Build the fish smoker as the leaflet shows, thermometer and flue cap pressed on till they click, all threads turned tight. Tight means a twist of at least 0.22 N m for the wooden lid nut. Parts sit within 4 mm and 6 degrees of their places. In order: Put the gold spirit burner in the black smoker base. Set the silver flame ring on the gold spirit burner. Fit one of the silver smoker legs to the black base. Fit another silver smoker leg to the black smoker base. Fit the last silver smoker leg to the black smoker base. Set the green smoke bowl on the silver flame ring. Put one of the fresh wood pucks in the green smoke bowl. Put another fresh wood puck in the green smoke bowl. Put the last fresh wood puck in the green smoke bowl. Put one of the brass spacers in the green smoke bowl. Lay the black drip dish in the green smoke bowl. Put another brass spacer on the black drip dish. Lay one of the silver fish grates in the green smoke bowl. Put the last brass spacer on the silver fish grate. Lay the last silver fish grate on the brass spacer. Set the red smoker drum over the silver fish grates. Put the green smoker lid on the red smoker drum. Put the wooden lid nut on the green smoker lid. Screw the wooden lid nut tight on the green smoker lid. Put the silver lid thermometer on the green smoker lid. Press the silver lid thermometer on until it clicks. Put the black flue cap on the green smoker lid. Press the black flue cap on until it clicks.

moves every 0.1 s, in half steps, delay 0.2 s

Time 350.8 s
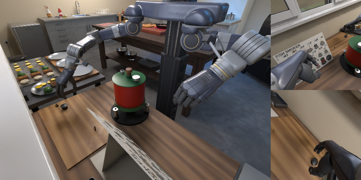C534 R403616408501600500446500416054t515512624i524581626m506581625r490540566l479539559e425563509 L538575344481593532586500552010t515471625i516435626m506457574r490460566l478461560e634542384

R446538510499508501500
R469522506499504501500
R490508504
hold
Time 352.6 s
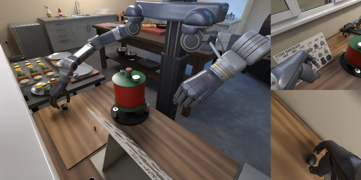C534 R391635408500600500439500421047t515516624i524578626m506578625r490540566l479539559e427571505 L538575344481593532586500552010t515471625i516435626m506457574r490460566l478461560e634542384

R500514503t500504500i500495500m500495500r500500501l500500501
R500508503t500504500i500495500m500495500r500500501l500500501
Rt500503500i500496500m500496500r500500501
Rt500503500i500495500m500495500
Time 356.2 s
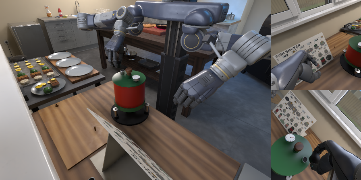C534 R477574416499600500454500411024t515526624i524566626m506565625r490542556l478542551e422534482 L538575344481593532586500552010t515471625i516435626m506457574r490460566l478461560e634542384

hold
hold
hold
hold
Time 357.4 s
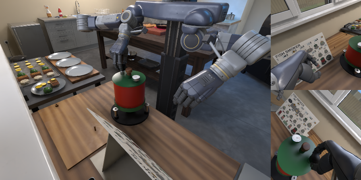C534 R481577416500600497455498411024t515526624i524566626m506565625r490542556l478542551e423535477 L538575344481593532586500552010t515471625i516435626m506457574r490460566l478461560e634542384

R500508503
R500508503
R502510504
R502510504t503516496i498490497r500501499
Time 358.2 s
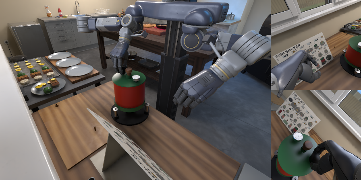C534 R481581416500600497455497411024t516526624i524566626m506565625r490543556l478542551e423536477 L538575344481593532586500552010t515471625i516435626m506457574r490460566l478461560e634542384

R500508503
R500506503
R500498503
hold
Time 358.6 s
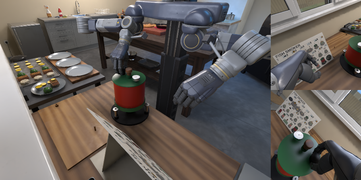C534 R481583416500600496455497411024t517526624i524566625m506564625r490543556l478542551e423538477 L538575344481593532586500552010t515471625i516435626m506457574r490460566l478461560e634542384

hold
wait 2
Rt500516496
Rt500518495
R500504503t501525492i498486496m499489496
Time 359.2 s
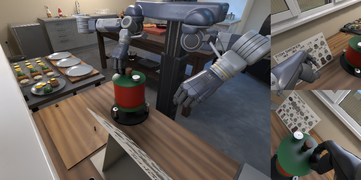C534 R481583416500600497455497411024t517526624i524566625m506564625r490543556l478542551e423538477 L538575344481593532586500552010t515471625i516435626m506457574r490460566l478461560e634542384

R500506503t502526492
R500508503
hold
hold
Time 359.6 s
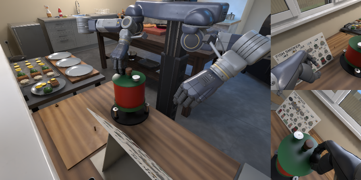C534 R481583416500600496455497411023t516526624i524565625m505564625r490543556l478542551e423538477 L538575344481593532586500552010t515471625i516435626m506457574r490460566l478461560e634542384

R500504503
R500500503t502519494i498490497m500492497
Rt501507499i499496499m500497499
Rt500499500i500501500m500501500
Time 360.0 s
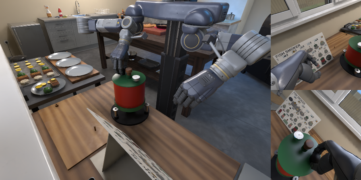C534 R481583416500600496455497411023t515526624i524565625m505564625r490543556l478542551e423538477 L538575344481593532586500552010t515471625i516435626m506457574r490460566l478461560e634542383

Rt500498500i500502500m500502500
Rt500498500i500503500m500503500
Rt500497500i500504500m500504500
Rt500492500i500509500m500510500r500498504l500498504
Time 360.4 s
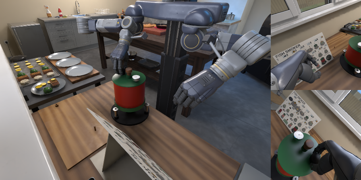C534 R481583416500600497455497411028t516523624i524567625m505566625r490543556l478542551e423538477 L538575344481593532586500552010t515471625i516435626m506457574r490460566l478461560e634542383

Rt500494500m501509500r500499504l500499503
Rr500498507l501498506
hold
R500496503r500500503l501499504
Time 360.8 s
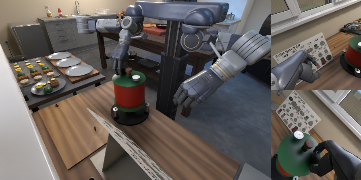C534 R481583416500600497455497411044t515517624i524576626m506576625r490541560l478540554e423538477 L538575344481593532586500552010t515471625i516435626m506457574r490460566l478461560e634542384

R499484501503500500500r500500502
R497470503508500500500r500500502
R500458503l500500501
R500456503r500500501
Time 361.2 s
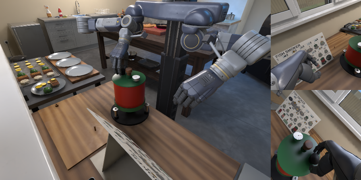C534 R481581416500600498455499411045t515516624i524577625m506577625r490541564l479539559e423537477 L538575344481593532586500552010t515471625i516435626m506457574r490460566l478461560e634542384

R500472503
R500490503
hold
Rt500504500i500496500m500497500
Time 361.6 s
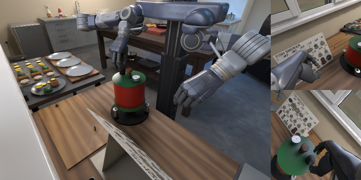C534 R481574416500600500455500411045t515516624i524577625m506577625r490541566l478539559e424534476 L538575344481593532586500552010t515471625i516435626m506457574r490460566l478461560e634542384

Rt500505500i500495500m500496500
Rt500505500i500495500m500496500
Rt500504500i500495500m500496500
Rt499504500i500495500m500496501
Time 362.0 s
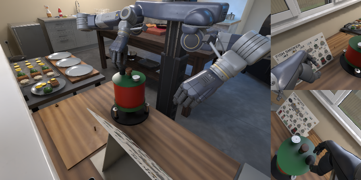C534 R481574416500600500455500411038t515520624i524573625m506574625r490541566l478539559e424533476 L538575344481593532586500552010t515471625i516435626m506457574r490460566l478461560e634542384

Rt499504500i500494500m500496501
Rt500504500i500494500m500495500
Rt500504500i500494500m500494500
Rt500504500i500494500m500494500
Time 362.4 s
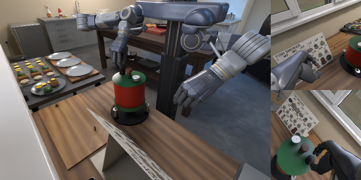C534 R481574416500600500455500411027t515525624i524566626m506569626r490541566l478539559e424533476 L538575344481593532586500552010t515471625i516435626m506457574r490460566l478461560e634542384

Rt500504500i500494500m500495500
Rt500505500i500495500m500494500
Rt500505500m500494500
Rt500505500i500498500
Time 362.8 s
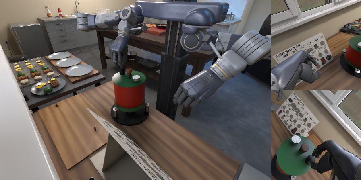C534 R481574416500600500455500411015t515529624i524558626m506561626r490541566l478539559e424533476 L538575344481593532586500552010t515471625i516435626m506457574r490460566l478461560e634542384

Rt500505500
Rt500502499i500498499m500498499
Rt501510497i499495498m500495498r500500499l500500499
Rt500502500i500501500m501500500r500500501l501500500
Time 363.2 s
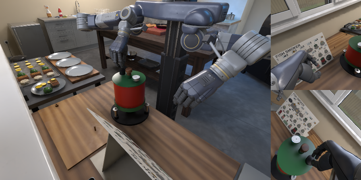C534 R481574416500600500455500411005t515536624i524556626m506556626r490541566l478539559e424533476 L538575344481593532586500552010t515471625i516435626m506457574r490460566l478461560e634542384

R500506503i500502501m500502501r500500501
R500512503
Rm500501500
hold
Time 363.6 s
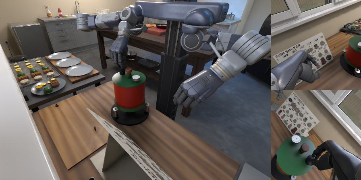C534 R481575416500600500455500411002t515538624i524556625m506556625r490541566l479539559e424534476 L538575344481593532586500552010t515471625i516435626m506457574r490460566l478461560e634542384

hold
hold
R499500504
hold
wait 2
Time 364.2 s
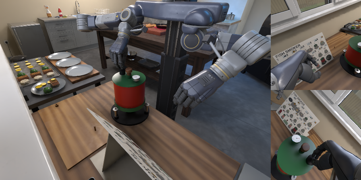C534 R481576416500600500455500411003t515538624i524556626m507556625r490541566l479539559e423534476 L538575344481593532586500552010t515471625i516435626m506457574r490460566l478461560e634542384

R502504504
R502508504
R500512503499502501500
R499514504
R500518506
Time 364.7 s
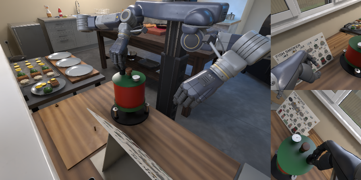C534 R481577416500600500455500411003t515538624i524556626m506556625r490541566l479539559e423535476 L538575344481593532586500552010t515471625i516435626m506457574r490460566l478461560e634542384

R499524504501500499500m500501501
R499528504
R499532504m500501502
R499534504
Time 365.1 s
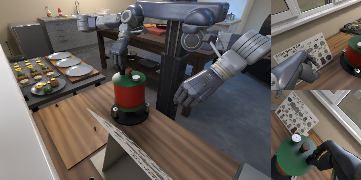C534 R481577416500600499454499411003t515537624i524555626m506555624r490541566l479539559e423536476 L538575344481593532586500552010t515471625i516435626m506457574r490460566l478461560e634542383

R499536504m500502502
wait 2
Rm500503503
Rt501502501i501501500
Ri501501499
Rm501503503
R499536504i499500500m501503503
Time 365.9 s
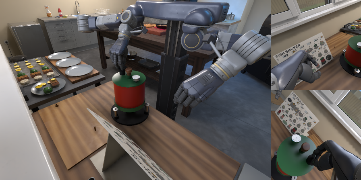C534 R481577416500600499454499411003t514537624i524556626m506555624r490541566l479539559e423536476 L539575345481593532586500552010t515471625i516435626m506457574r490460566l478461560e634542383

R499526504
R500508503504498501500t501501500
R500494503504498501500t501497499i500503500m501508503
R500486503t501496499
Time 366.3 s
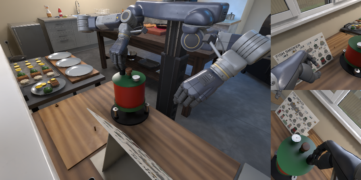C534 R481577416500600500454500411002t515538625i523556625m506555625r490541566l479539559e423536476 L538575344481593532586500552010t515471625i516435626m506457574r490460566l478461560e634542383

R502484504t500493499i500506500m500508500
Rt499486500i500513500m499510498
Rt499482500i500518500m499515498
hold
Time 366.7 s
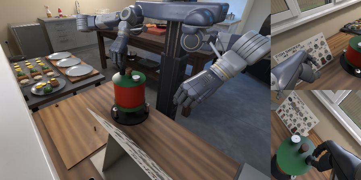C534 R481574416500600501454501411015t516533624i523561625m507565627r490541566l479539559e424535475 L538575344481593532586500552010t515471625i516435626m506457574r490460566l478461560e634542383

Rt500492500
hold
hold
hold
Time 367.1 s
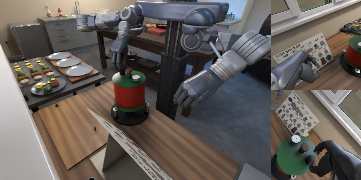C534 R481574416500600501455501411046t515516624i523578625m506578626r490541566l479539559e424534475 L538575344481593532586500552010t515471625i516435626m506457574r490460566l478461560e634542384

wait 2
R500516503t500501500m500499500
R500532503t500502500
R500538503499500499500t500501500i500499500e495518509
R500536503m500499500e499512507
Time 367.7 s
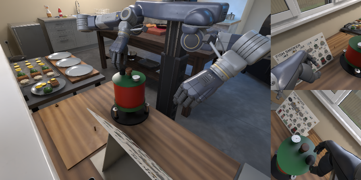C534 R481576416500600501455501411047t515516624i523578625m506578626r490541566l479539559e424535475 L538575344481593532586500552010t515471625i516435626m506457574r490460566l478461560e634542384

R500522506e500510503
hold
hold
Rt500504500i500496500m500495500
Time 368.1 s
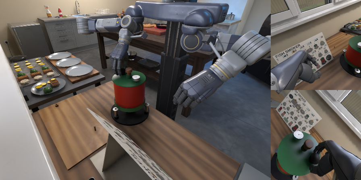C534 R481583416500600501455501411045t515517624i523577625m506577626r490541566l479539559e423538476 L538575344481593532586500552010t515471625i516435626m506457574r490460566l478461560e634542384

Rt500505500
Ri500495500m500495500
Rt500504500i500496500m500495500
Rt500504500i500496500m500495500
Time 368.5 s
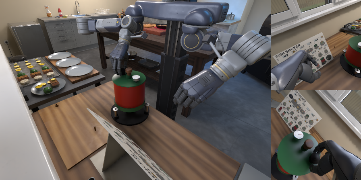C534 R481583416500600501455501411038t515520624i523574625m506573626r490541566l479539559e423538476 L538575344481593532586500552010t515471625i516435626m506457574r490460566l478461560e634542384

Rt500504500i500496500m500494500
Rt500499500i500496500m500494500
Ri500496500m500494500
Rt500506499i500499500m500498499r500500499
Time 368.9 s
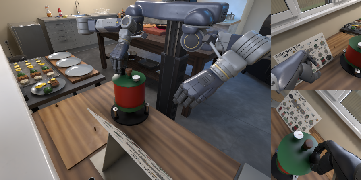C534 R481583416500600501455501411029t515523625i523569625m506567626r490541566l479539559e423538476 L538575344481593532586500552010t515471625i516435626m506457574r490460566l478461560e634542384

R500500503t501514497i500497499m500497498r500500497l500501498
Rt502520495i499495498m500494496l500500497
Ri499493498m500493497r500500497l501500497
Rt501517496i499492498m500492497r500500497l501500497
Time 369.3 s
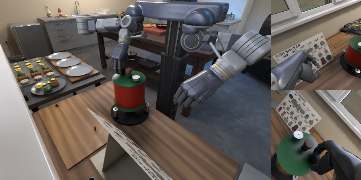C534 R481583416500600501455501411027t515524624i524567625m506565626r490541565l479539559e423538476 L538575344481593532586500552010t515471625i516435626m506457574r490460566l478461560e634542384

Rr500500497
Rr500500497l500500498
Rr500500497l500500498
hold
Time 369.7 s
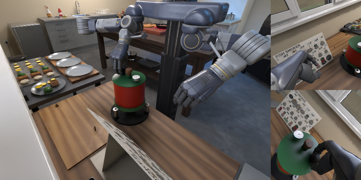C534 R481583416500600500455500411025t515525624i524567625m506565625r490540561l479539555e423539476 L538575344481593532586500552010t515471625i516435626m506457574r490460566l478461560e634542384

Rr500501497l500501498
R501498501500500500500
hold
hold
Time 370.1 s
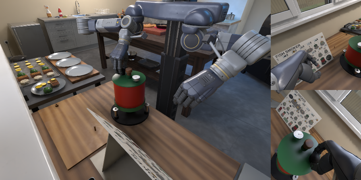C534 R481583416500600500455500411025t515525624i524567625m506565625r490541558l479540553e423538476 L538575344481593532586500552010t515471625i516435626m506457574r490460566l478461560e634542384

R500496503r499501499l500501499
R500492503
hold
hold
hold
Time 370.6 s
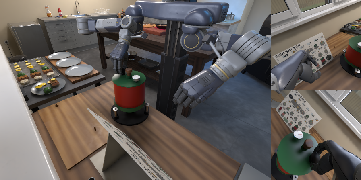C534 R481583416500600500455500411025t515525624i524567625m507565625r490542556l478541551e423538476 L538575344481593532586500552010t515471625i516435626m506457574r490460566l478461560e634542384

R502498504
hold
R500498503
hold
